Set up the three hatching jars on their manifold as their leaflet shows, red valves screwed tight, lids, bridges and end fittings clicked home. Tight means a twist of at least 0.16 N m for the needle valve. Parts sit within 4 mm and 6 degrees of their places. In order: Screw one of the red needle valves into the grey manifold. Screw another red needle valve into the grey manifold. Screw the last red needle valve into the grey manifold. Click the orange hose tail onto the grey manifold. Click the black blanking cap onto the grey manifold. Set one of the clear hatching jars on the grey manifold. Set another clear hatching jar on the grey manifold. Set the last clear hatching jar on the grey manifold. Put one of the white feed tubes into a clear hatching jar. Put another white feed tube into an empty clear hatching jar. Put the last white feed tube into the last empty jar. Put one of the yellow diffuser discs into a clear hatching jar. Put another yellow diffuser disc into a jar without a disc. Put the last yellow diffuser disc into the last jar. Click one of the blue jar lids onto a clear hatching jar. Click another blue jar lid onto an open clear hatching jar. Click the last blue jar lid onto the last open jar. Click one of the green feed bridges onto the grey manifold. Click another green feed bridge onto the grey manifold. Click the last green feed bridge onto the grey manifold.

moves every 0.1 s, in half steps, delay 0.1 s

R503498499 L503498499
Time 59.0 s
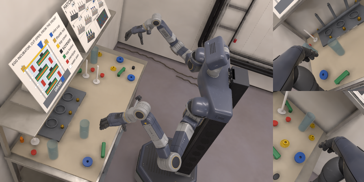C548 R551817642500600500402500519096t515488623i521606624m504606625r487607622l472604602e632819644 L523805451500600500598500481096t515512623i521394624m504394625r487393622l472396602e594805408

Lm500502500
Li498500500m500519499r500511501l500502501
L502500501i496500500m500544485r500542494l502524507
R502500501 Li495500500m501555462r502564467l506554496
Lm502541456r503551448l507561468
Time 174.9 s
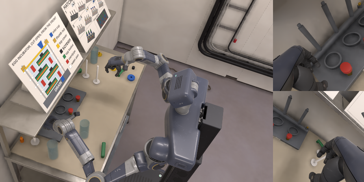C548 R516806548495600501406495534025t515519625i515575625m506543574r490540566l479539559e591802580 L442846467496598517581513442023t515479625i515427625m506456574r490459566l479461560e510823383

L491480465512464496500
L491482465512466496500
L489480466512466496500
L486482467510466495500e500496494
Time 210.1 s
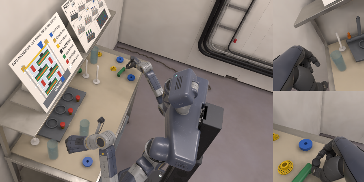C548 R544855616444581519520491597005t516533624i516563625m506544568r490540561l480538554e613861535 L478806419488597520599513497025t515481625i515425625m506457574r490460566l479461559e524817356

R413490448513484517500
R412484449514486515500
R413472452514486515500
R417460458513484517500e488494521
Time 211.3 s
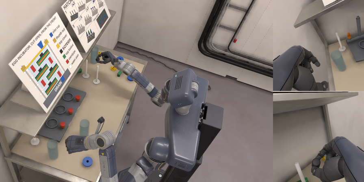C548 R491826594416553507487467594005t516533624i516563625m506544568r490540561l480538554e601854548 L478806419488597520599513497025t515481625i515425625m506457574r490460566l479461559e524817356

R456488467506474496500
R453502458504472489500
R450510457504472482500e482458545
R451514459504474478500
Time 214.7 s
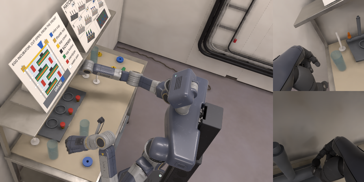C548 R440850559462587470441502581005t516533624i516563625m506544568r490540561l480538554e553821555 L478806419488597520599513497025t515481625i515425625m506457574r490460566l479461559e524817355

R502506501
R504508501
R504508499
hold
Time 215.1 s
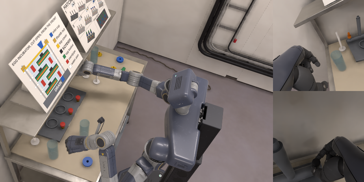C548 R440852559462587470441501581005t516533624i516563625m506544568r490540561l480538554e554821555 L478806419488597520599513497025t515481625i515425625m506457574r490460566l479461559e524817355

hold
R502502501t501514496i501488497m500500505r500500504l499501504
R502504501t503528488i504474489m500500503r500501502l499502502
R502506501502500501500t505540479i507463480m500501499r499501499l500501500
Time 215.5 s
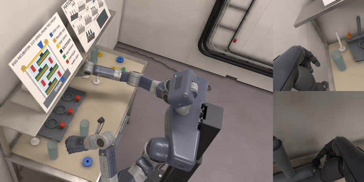C548 R440852559461587470441501581005t516533624i516563625m506543569r490540561l479538555e554821555 L478806419488597520599513497025t515481625i515425625m506457574r490460566l479461559e524817355

R502508501502498501500m500500497l501501498
R504512501t504539479m500500497r500500497l501501498
R504518501500496500500m500500497r500501497l501501498
R504522501502496501500m500500497l500500498
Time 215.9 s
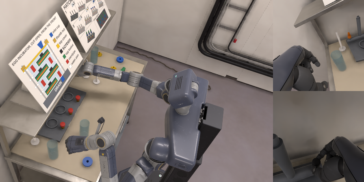C548 R440852559461587471440500580003t517535624i515563625m507544568r490541561l479540555e554822555 L478806419487597520599513497025t515481625i515425625m506457574r490460566l479461559e524817356

R502526501502496501500
R502530501501496498500t502538479m500500497r500501497l500500498
R502532501
R502532501t503538479m500501498l500501499
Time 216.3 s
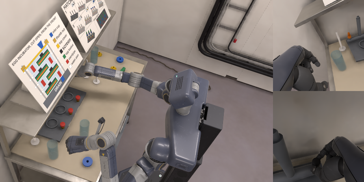C548 R440853559460587471437497578003t518535624i515563625m507544565r490542558l479540553e555823555 L478806418487597520599514497025t515481625i515425625m506457574r490460566l479461559e524817356

R502530501499500496500
R502522501499502496500
R502514501498506495500
R502512501
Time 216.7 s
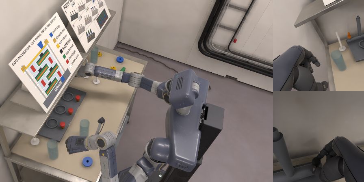C548 R440853559460587471437497578004t519535624i515563625m507545563r490542556l478541552e555823555 L478806418487597520599514497025t515481625i515425625m506457574r490460566l479461559e524817356

hold
hold
R502508501498502495500t501532485i506469486r500501499l500501499
R502500501498504495500t501527488i505474489
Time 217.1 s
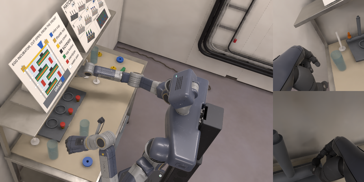C548 R440853559460587471439498579004t518535624i515563625m507545563r490542556l478541552e555823555 L478806419488597520599513496025t515481625i515425625m506457574r490460566l479461559e524817356

R502496501497504497500t500524491i504478492
R502492501498504499500t500521492i503480493
Rt501520493i503483494
Rt501519493i503484495
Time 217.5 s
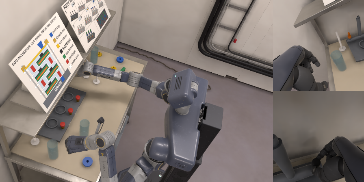C548 R440853559461587471441501581005t517534624i515563625m507545563r490543556l478542551e554822555 L477806419488597520599513497025t515481625i515425625m506457574r490460566l479461559e524817356

Rt501518494i502485495
Rt501517494i502486495
Rt501513496i502489497 L503500503t500504500i500497500
Rt501505499i501496499 L505506517503504499500t500512500i500488500e501496498
R504494501t500499500i500501500 L507516534505510498500t500515500i500486500e505496493
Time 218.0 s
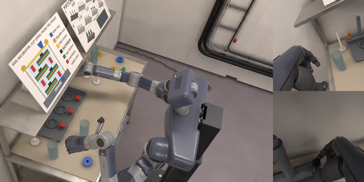C548 R440852559461587471441501581006t517533624i515563625m507545563r490543555l478542551e554822555 L478806419488597520599513497026t515481625i515425625m506457574r490460566l479461559e524817356

R504494499t500498500i500502500 L509526552510514497500i500489500e501510504
R504492499t500498499i500503500 L511532565513516498500
R508484503t500497500i500504500 L511538576516518497500
R513476507501496498500t499488500i500511500m500499505r500498504l501498504 L513540583517520495500
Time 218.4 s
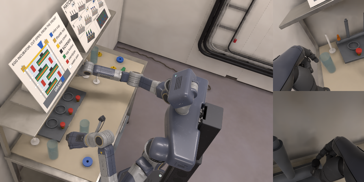C548 R440851559461587471441501581010t516531625i515566625m507545563r490543555l478542551e554822555 L479812430492596527599512488047t515496625i515411626m506457574r490460566l479461559e524819357

R528474512507490498500t499489500i500509500m500498507l500499503 L512542585517520495500e495542537
R548474515511484498500i500504500m500498508r500498507l501498506 L512542585516520497500e499550544
R569474508514476496500m500500506r500500504e552508540 L512540585516520497500e502554549
R581470499517470495500m500501504r500500503l500500502e560508540 L512540585516520497500
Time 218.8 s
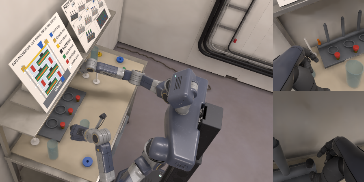C548 R445846561464589472436498577024t515520624i515576625m507543569r490541560l478540554e558822559 L481821449500592539596511475048t515496625i515411626m506457574r490460566l479461559e523829365

R588466491517468493500m500501503r500500502l500500502e561506537 L511538576514518496500
R589460483515466493500e556500533 L509532563511516498500
R588452478516466491500r500500502l501499503e551492531 L507524547510512497500
R588448478516466491500r500500502l500500501e545484529 L504516531507508498500
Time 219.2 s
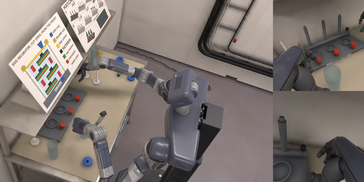C548 R464839560473593477420492559025t515519624i515574625m507544574r490541564l478540558e572823567 L483829466508588547592511462048t515496625i515411626m506457574r490460566l479461559e524837374

R588444478516466491500l500500501e541476527 L503508516
R589442477515466488500r500499501e538474524 L503502503502500501500
R589438477515466488500e534468523
R590438475514466490500e532464522
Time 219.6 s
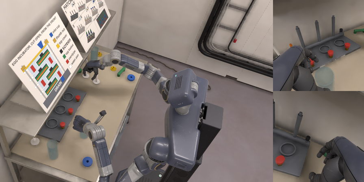C548 R483828556484597484407491537025t515519624i515574625m507544574r490541566l478539559e582819573 L484831471511586550591512459048t515496625i515411626m506457574r490460566l479461559e524839376

R588440474515466488500e529462521
R587440476515466488500e526462518
R580442478512468489500e522462514
R573448479512472491500e519464513
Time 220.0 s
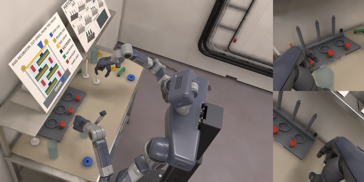C548 R503815552494600493401495512025t515519624i515574625m507544574r490540566l478539559e589811578 L484831470511586550591512460048t515496625i515411626m506457574r490460566l479461559e524839376

R557460484509478493500e512470508
R538472488506486494500
R520484492501492496500
hold
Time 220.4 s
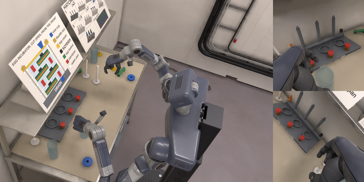C548 R515806549500600500400500496025t515519624i515574625m507544574r490540566l478539559e593805580 L484831470511586550591512460048t515496625i515411626m506457574r490460566l479461559e524839376

hold
hold
hold
hold
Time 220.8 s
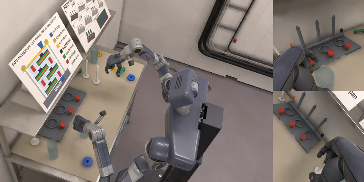C548 R516806548501600499400501494025t515519624i515574625m507544574r490540566l478539559e593805580 L484831470511586550591512460048t515496625i515411626m506457574r490460566l479461559e525839376

hold
R501498496
hold
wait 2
L502518505t500497500i500504500
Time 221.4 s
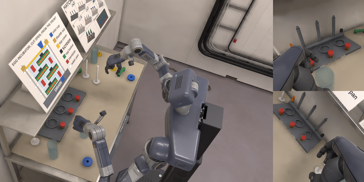C548 R516806548501600499400501494025t515519624i515574625m507544574r490540566l478539559e593805580 L484831470511586550591512460048t515496625i515411626m506457574r490460566l479461559e525839376

L502536511502500501500
L502540511t500497500i500504500
L502532507t500497500i500504500
L501518503t500497500i500504500
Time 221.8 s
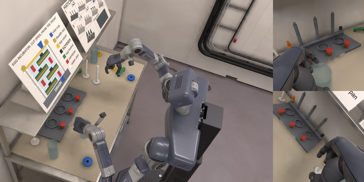C548 R516806548501600499400501494025t515519624i515574625m507544574r490540566l478539559e593805580 L484838473511586550591512460043t515494625i515415626m506457574r490460566l479461559e528843377

L503506499t500497500i500504500
Lt500497500i500505500
Lt500497500i500505500
Lt500497500i500505500
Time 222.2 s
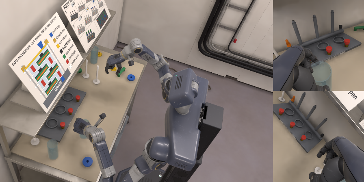C548 R516806548501600499400501494025t515519624i515574625m507544574r490540566l478539559e593805580 L484840473511586550591512460037t515490625i515420626m506457574r490460566l479461559e530845377

Lt500501500i500501500
Lt501491499i501509499m500500499r500500499l500500499
Lt502481498i502519497m500500497r500500497l500500497
Lt502473496i503526494l501500497
Lm500500497r500500497
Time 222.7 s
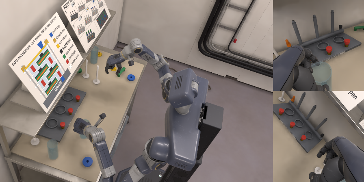C548 R516806548501600499400501494025t515519624i515574625m507544574r490540566l478539559e593805580 L484840473511586550591512460034t515488624i515423626m506456572r490460564l479461558e530845378

Lt502472495i503527493m500500497r500500497l501499497
Lm500500497
Lr500500498l501501498
hold
Lm500500499
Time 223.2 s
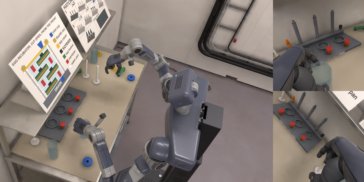C548 R516806548501600499400501494025t515519624i515574625m507544574r490540566l478539559e593805580 L484840473511586550591512460033t515488625i516424626m506456568r491460560l480461554e530845377

hold
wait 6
L503480499
L500464500
L491460501499500502500
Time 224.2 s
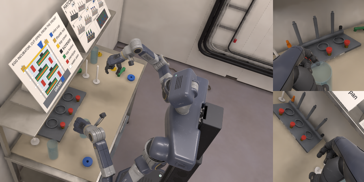C548 R516806548501600499400501494025t515519624i515574625m507544574r490540566l478539559e593805580 L484837473511586550591512460033t515488625i516423626m506456567r491460560l480462554e529844378

L480462503501496503500
L461460509503494503500
L444456514502492505500e455460514
L430454518502488507500e453454519
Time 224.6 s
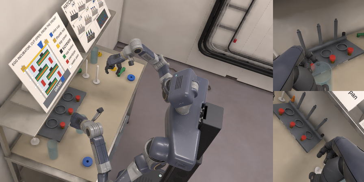C548 R516806548501600499400501494025t515519624i515574625m507544574r490540566l478539559e593805580 L477829475508586551592514463033t514488625i516424626m506456567r491460560l480462554e522838379

L423454519504486508500e457458525
L419464520504486508500e465462528
L414476520504486508500
L419490518504486508500
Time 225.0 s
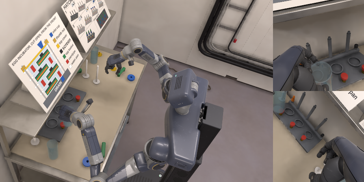C548 R516806548501600499400501494025t515519624i515574625m507544574r490540566l478539559e593805580 L459820479498585553594519472033t514488625i516424626m506456567r491460560l480462554e512829384

L426502516504486506500
L438516512502488505500
L450528508501490504500
L464530504501490503500
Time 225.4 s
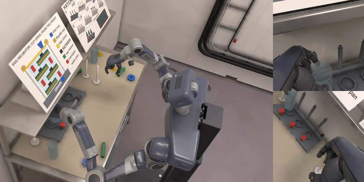C548 R516806548501600499400501494025t515519624i515574625m507544574r490540566l478539559e593805580 L443822483491584554595523481033t514488625i516424626m506456567r491460560l480462554e509826391

L476526502501492503500e500504506
L487514500
L497502497
hold
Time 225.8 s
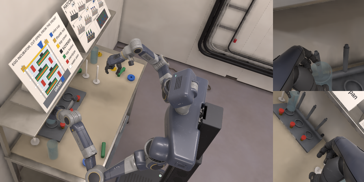C548 R516806548501600499400501494025t515519624i515574625m507544574r490540566l478539559e593805580 L438827484487583554596524485033t514488625i516424626m506456567r491460560l480462554e509827392

hold
L503512497501500496500
L504524495502500494500
L502522494
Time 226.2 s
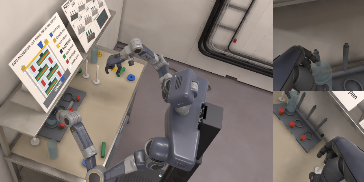C548 R516806548501600499400501494025t515519624i515574625m507544574r490540566l478539559e593805580 L439829484489583554596523485033t514488625i516424626m506456567r491460560l480462554e509827392

L501514496
L503510499
L504506499
L505504498
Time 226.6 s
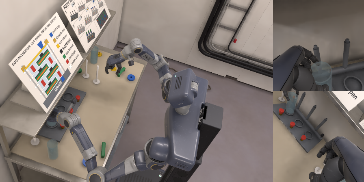C548 R516806548501600499400501494025t515519624i515574625m507544574r490540566l478539559e593805580 L439832483489583554596522485033t514488625i516424626m506456567r491460560l480462554e510830392

L508502496
L508502496501500498500
L503502497499500496500
L496504499498500493500
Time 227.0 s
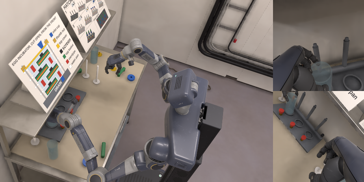C548 R516806548501600499400501494025t515519624i515574625m507544574r490540566l478539559e593805580 L440833483490583555597521485033t514488624i517423626m506456567r491460560l480462554e511831392

L492504504497500490500
L488504504496500488500
L489504502496500488500
L491504501497500490500
